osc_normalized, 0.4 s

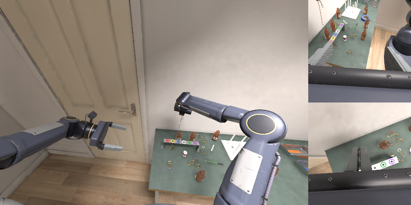R 626 -254 1105, 48 -24 -85, -45 -90 0, 4. L 378 129 1187, 0 -92 -40, -100 -3 7, 110. Base. Camera 61 -6 1608, 82 -5 -57, -6 -100 0

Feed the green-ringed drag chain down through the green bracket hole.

[-0.392, -0.255, -0.094, 0.026, 0.050, 0.002, 1.00, 0.000, 0.000, 0.000, 0.000, 0.000, 0.000, -1.00, 0.000, 0.000, 0.000]
